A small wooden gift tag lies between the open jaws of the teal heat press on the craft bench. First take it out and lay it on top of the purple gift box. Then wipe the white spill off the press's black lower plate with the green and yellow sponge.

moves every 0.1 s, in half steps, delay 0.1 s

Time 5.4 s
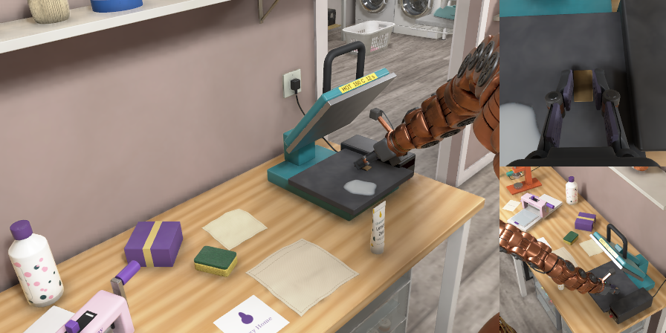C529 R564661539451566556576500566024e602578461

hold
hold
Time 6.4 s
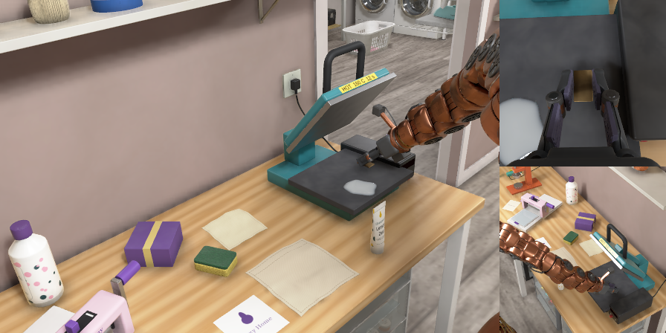C529 R566657538452566557576499565023e605574460

R510484486
R508494494
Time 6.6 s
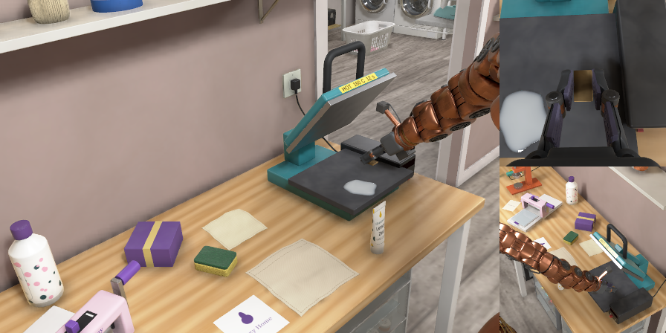C529 R567655535451566557576500565023e608571458

hold
R500502500
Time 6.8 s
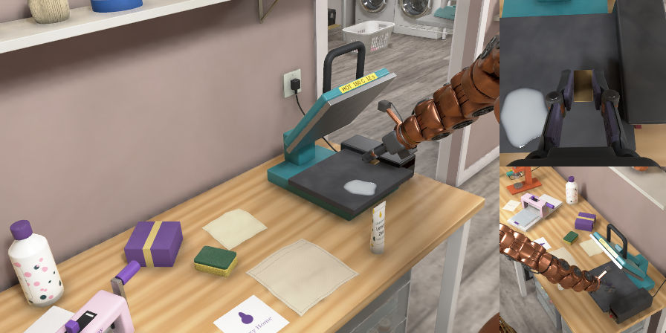C529 R568654535451567556576500565023e610570458

hold
R499498498
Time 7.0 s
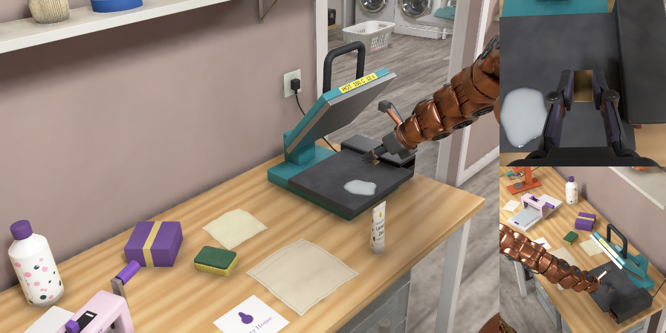C529 R568654535451567556576500566023e610570458

R499496489500498500500
R494492476500494500500
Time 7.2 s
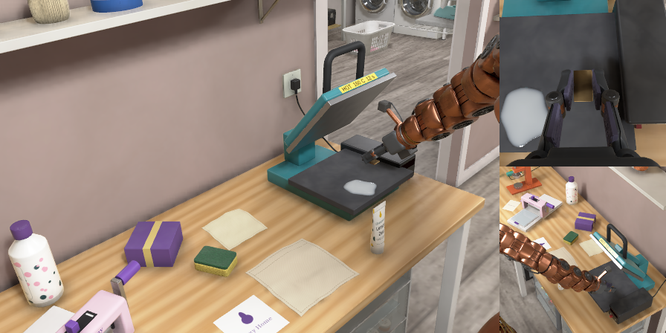C529 R568654534451567556575500566023e610570458

R479492455498490499500
R461494436498486499500
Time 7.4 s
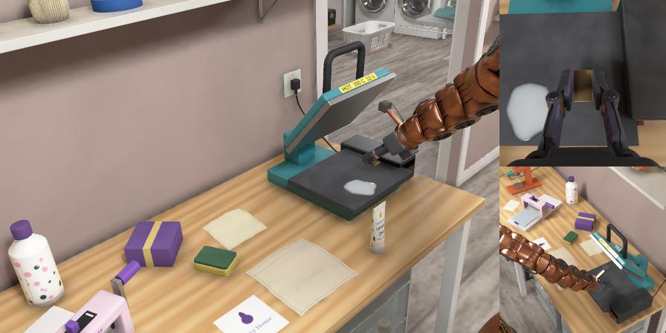C529 R567653531450567555574500567023e612569456

R445494426500484500500e509486480
R432500420500482500500e498492483
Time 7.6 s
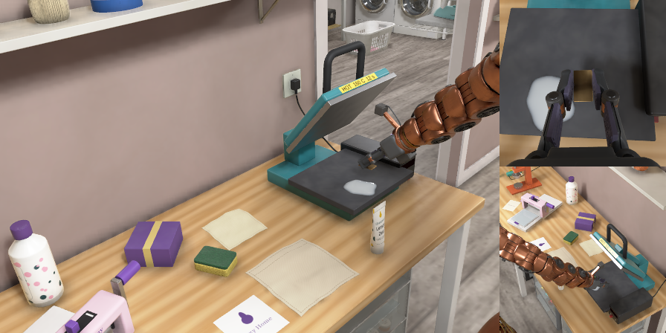C529 R562653524447567553570500571023e613567454

R427498425498480499500e487494488
R420496427498480501500e480494489
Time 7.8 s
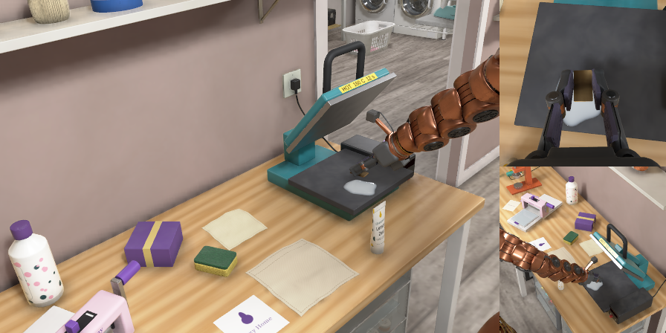C529 R554653515444567549566499576023e614567451

R416496433500482500500e469494492
R412500435500480500500
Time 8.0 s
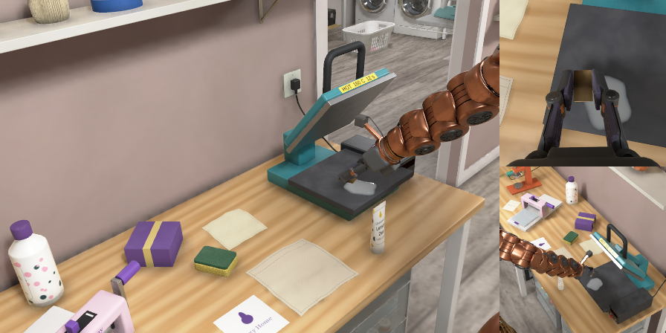C529 R546652508441567545560500580023e612566449

R409500445498480499500
R407498453498482501500
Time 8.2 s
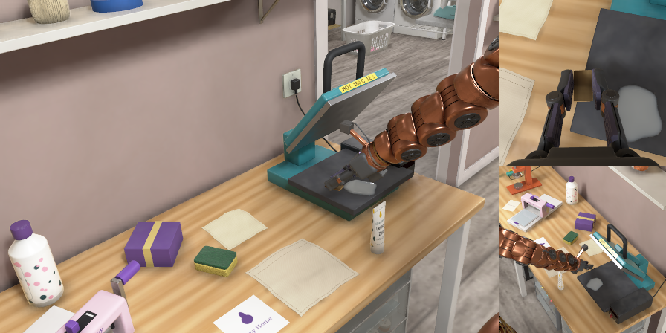C529 R536652501438567541554500584023e608566448

R402500458499484502500
R401500461502486501500
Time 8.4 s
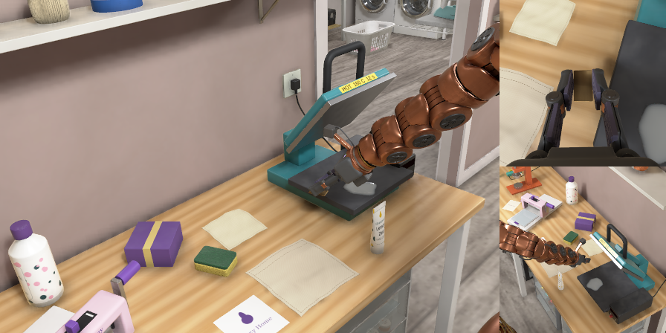C529 R525652496435567536549500587023e600565449

R401500468502488501500
R399500474500490500500
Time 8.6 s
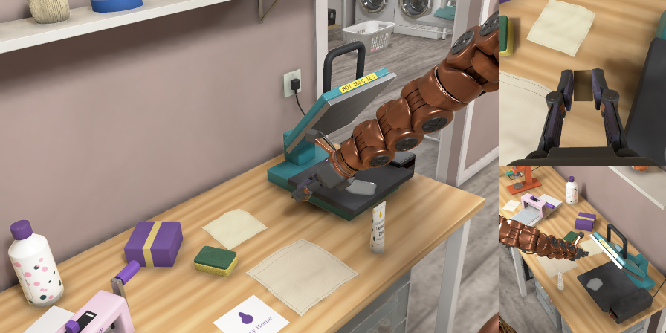C529 R514652492433567533544500590023e592566448

R398500479500492500500
R397498481500494500500
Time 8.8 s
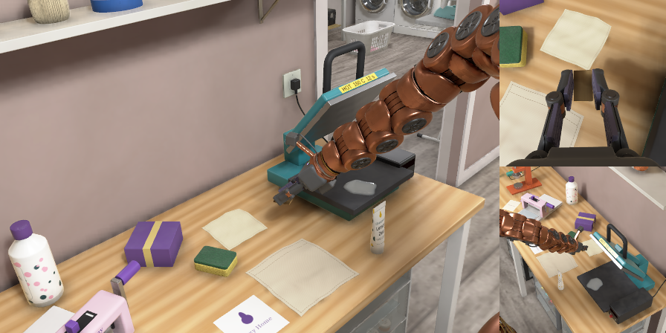C529 R503652489432567530540500591023e582565448

R398494488
R395492489
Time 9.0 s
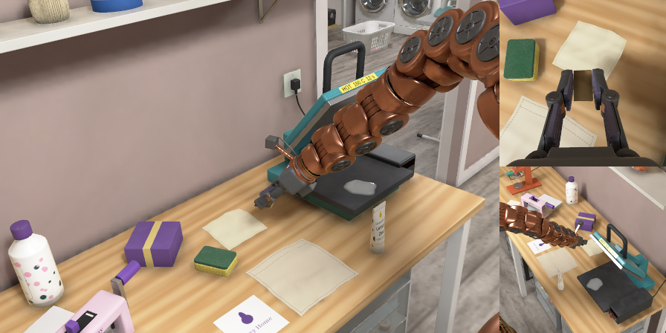C529 R492652488432568528538501592023e570564447

R397494490
R397494492
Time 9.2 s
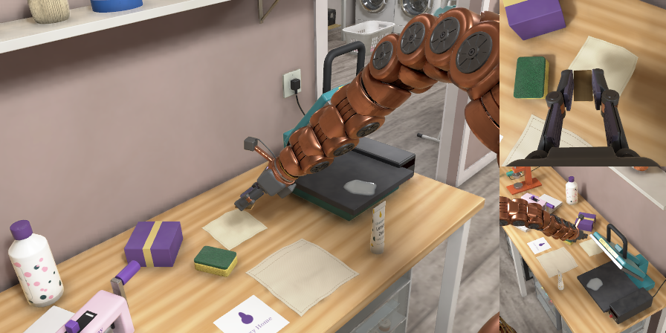C529 R480652486432568528538501592023e558564445

R396492493
R395496489
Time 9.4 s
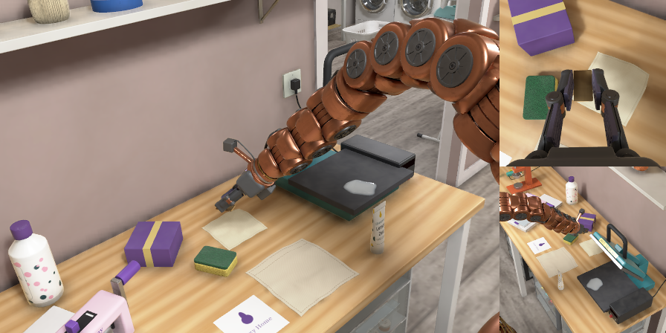C529 R469651485432568528538501592023e547564442

R397496492
R399496492
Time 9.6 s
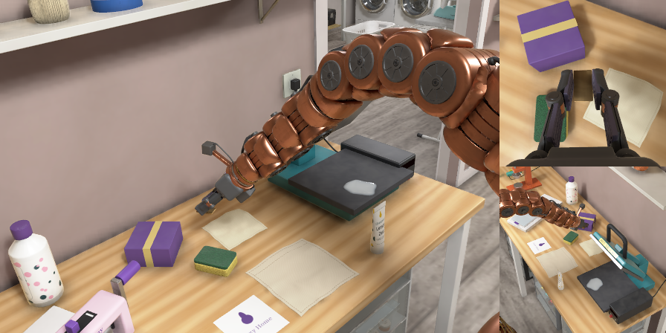C529 R457651484432568528538500592023e535565439

R401502493
R400502496
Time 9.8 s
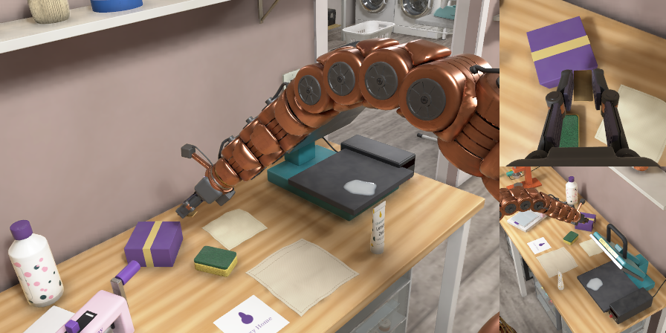C529 R447652482432568528538500592023e525567436

R410512495
R425522495
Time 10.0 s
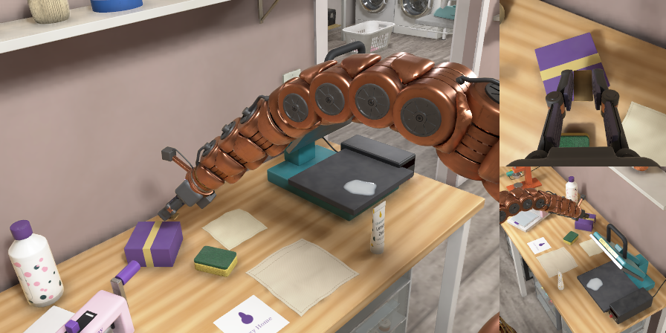C529 R437653481433568528538500592023e518572434

R450522501
R474522506
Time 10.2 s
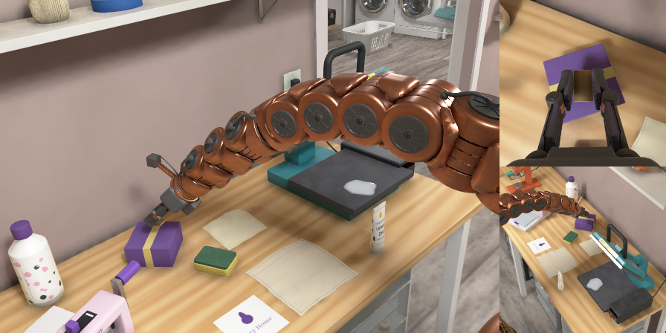C529 R429656480432568527538501592023e513577433

R492510506
R499506504
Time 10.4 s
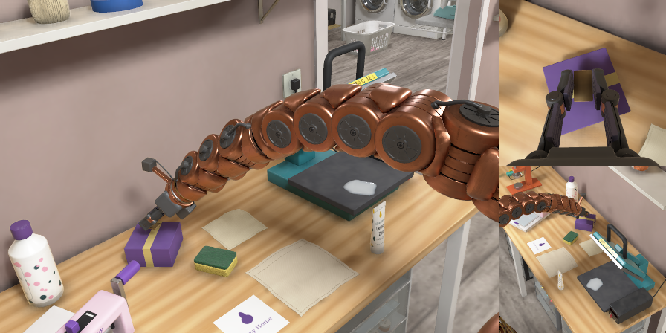C529 R427657481432567528539500592023e511582433

hold
hold
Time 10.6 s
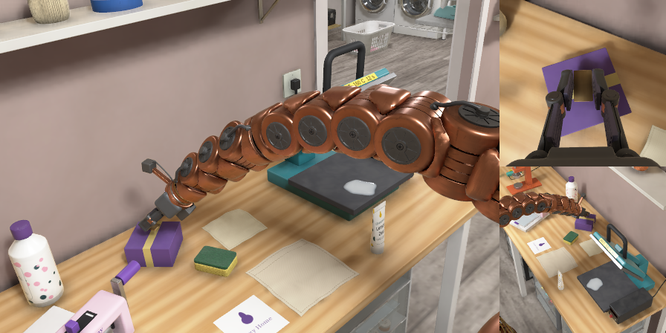C529 R427658481432567528539500592023e511582433

R501510502
R503520503
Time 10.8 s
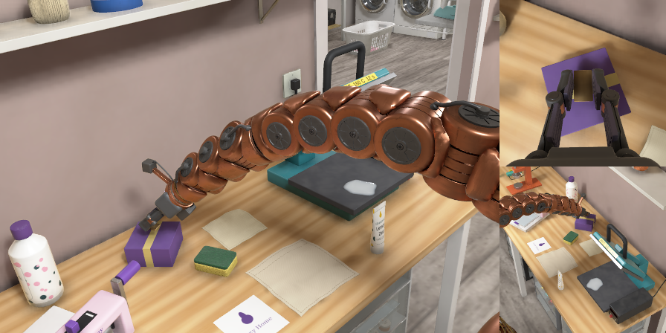C529 R427658481432567529539500592023e511582433

R503526503e496520501
R503522505
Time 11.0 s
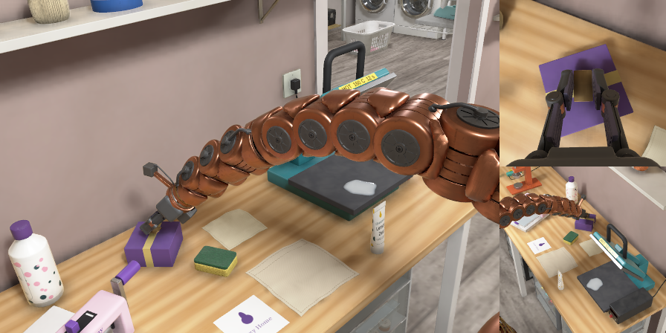C529 R427661481432567528539500592023e511584433

R499516502502500501500
R500508500
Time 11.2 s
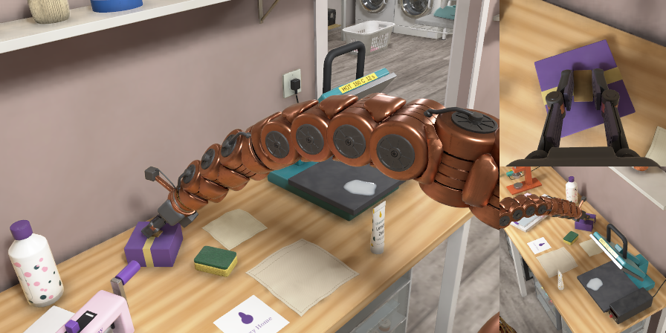C529 R428663481432567529539500592023e510587433

hold
R500504500
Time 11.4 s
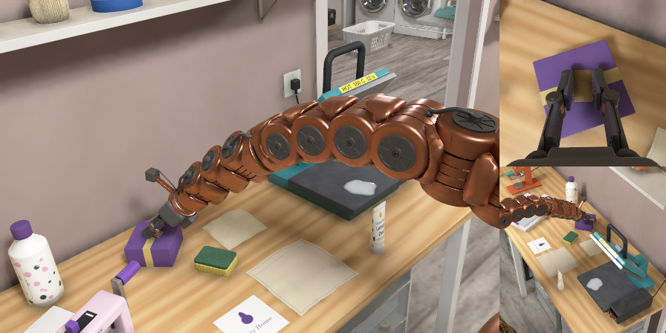C529 R427664481431567529539500592023e510587433

hold
hold
